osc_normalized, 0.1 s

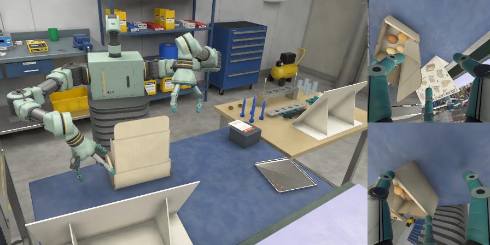R 574 -133 70, -6 44 -90, -81 -55 -21, 142, tips 0 -82 147, 71 40 146, -71 41 147. L 587 193 298, 35 -14 -93, 27 96 -5, 108, tips 0 63 146, 53 -31 147, -54 -30 147. Base. Camera 1521 -115 764, -83 28 -47, 30 95 4

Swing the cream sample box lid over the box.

[0.000, 0.000, 0.000, 0.000, 0.000, 0.000, -0.87, 0.000, 0.000, 0.000, 0.000, 0.000, 0.000, 0.000, 0.000, 0.000, 0.081, -0.056, 0.058, 0.053, -0.031, -0.013, -0.53, 0.000, 0.000, 0.000, 0.000, 0.000, 0.000, 0.000, 0.000, 0.000, 0.000, 0.000, 0.000]
